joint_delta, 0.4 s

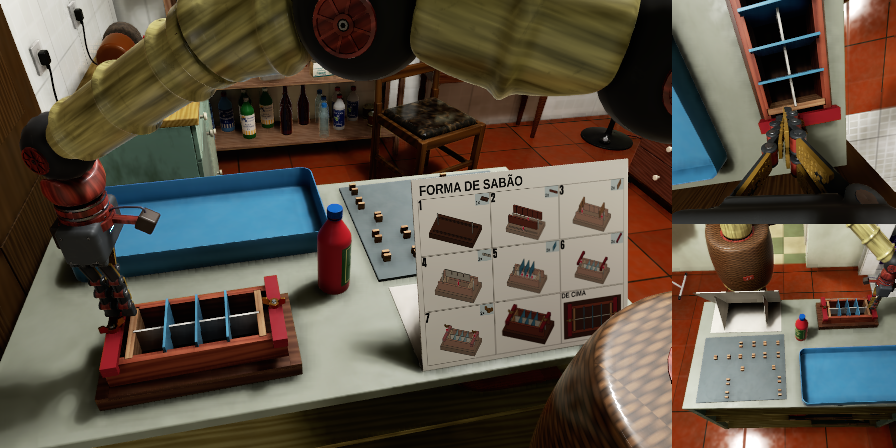R joints -45 60 16 46 0 57 -22, 596 568 117, 1 0 -100, -92 39 -1, 0. Torso joints 268. Base. Camera -14 502 678, 71 -35 -61, -44 -90 1

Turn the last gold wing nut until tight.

R477451532555496466480501 B500500500
